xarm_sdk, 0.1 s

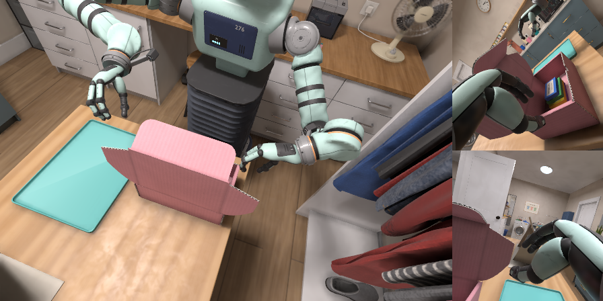R 606 -90 1041, 55 53 -65, 82 -19 54, 35, tips 13 16 104, 17 63 105, 3 63 105. L 556 237 977, 20 -34 -92, -39 83 -39, 34, tips 13 -16 104, 18 -62 106, 3 -62 105. Base. Camera 876 224 1439, -59 -11 -80, -36 92 14
right.set_servo_cartesian([606.3, -90.2, 1040.7, 140.0, -32.5, 101.4])
right.set_gripper_position(365)
right.move_thumb(12.8, 15.9, 104.3)
right.move_index(17.3, 63.0, 105.3)
right.move_middle(3.0, 63.2, 104.9)
left.set_servo_cartesian([556.4, 236.6, 977.0, -157.1, 2.0, -154.0])
left.set_gripper_position(355)
left.move_thumb(12.8, -15.9, 104.0)
left.move_index(17.9, -62.3, 105.7)
left.move_middle(3.5, -62.0, 105.0)
base.move(0.0, 0.0, 0.0)

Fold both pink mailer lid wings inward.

right.set_servo_cartesian([626.4, -98.8, 1040.2, 147.8, -38.3, 99.4])
right.set_gripper_position(363)
right.move_thumb(12.8, 15.2, 104.3)
right.move_index(17.3, 62.9, 105.3)
right.move_middle(2.9, 63.3, 104.8)
left.set_servo_cartesian([558.4, 247.0, 987.3, -154.3, -3.4, -146.9])
left.move_thumb(12.9, -15.7, 104.1)
left.move_middle(3.5, -61.5, 104.5)
